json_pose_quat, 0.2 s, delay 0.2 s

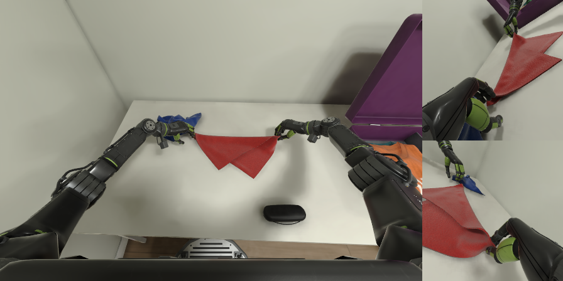R 602 -334 57, 7 29 -95, 71 66 25, 0, tips 15 38 125, 21 50 126, 7 50 126, -13 47 122, -28 49 109. L 598 121 48, 15 -23 -96, -54 79 -27, 43, tips 15 -18 124, 20 -76 125, 4 -76 125, -12 -76 121, -27 -78 109. Base. Head 0 52. Camera 100 -1 675, 61 0 -79, 0 -100 0
{"right": {"position": [0.602, -0.334, 0.057], "rotation": [0.025, -0.387, -0.910, -0.148], "gripper": 0.000, "thumb": [0.015, 0.038, 0.125], "index": [0.021, 0.050, 0.126], "middle": [0.007, 0.050, 0.126], "ring": [-0.013, 0.047, 0.122], "little": [-0.028, 0.049, 0.109]}, "left": {"position": [0.598, 0.121, 0.048], "rotation": [0.036, -0.293, 0.946, -0.133], "gripper": 0.043, "thumb": [0.015, -0.018, 0.124], "index": [0.020, -0.076, 0.125], "middle": [0.004, -0.076, 0.125], "ring": [-0.012, -0.076, 0.121], "little": [-0.027, -0.078, 0.109]}, "base": [0.000, 0.000, 0.000], "head": [0.001, 0.906]}

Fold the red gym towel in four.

{"right": {"thumb": [0.020, 0.078, 0.102], "index": [0.018, 0.027, 0.114], "middle": [0.005, 0.037, 0.119], "little": [-0.028, 0.050, 0.109]}, "left": {"position": [0.597, 0.122, 0.049], "rotation": [0.035, -0.293, 0.946, -0.132], "index": [0.021, -0.076, 0.125], "middle": [0.004, -0.077, 0.125]}, "head": [-0.001, 0.907]}
